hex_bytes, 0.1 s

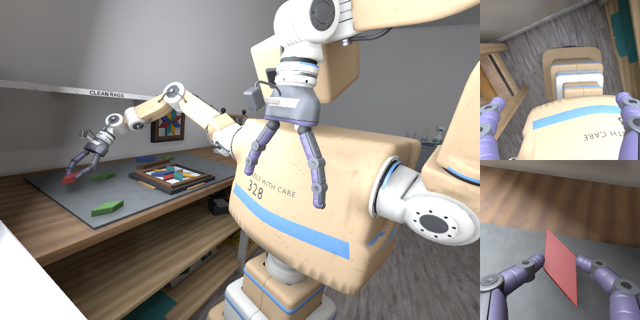R -544 293 728, -29 71 -64, -91 -1 41, 34, tips 0 -25 146, 0 25 147. L 77 112 341, 0 100 0, -63 0 78, 126, tips 0 75 146, 0 -74 147. Base. Camera 1145, 3 24 97, 99 -11 0

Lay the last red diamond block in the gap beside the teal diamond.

7757A875A7F77FE805D99800800800800800800800800800800800800000800800800800800800800800800
